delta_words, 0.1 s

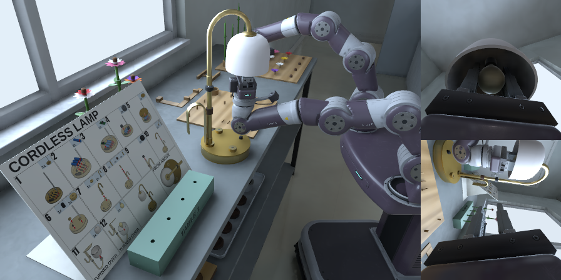R 90 404 1142, -42 6 -91, 26 -95 -18, 27. L 101 305 910, 0 -100 1, -7 1 100, 45. Base. Camera 1421, 0 55 84, 100 0 0

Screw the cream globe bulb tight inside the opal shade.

R right 0 L up 1 near 1 ccw 25 close 4 B500500500
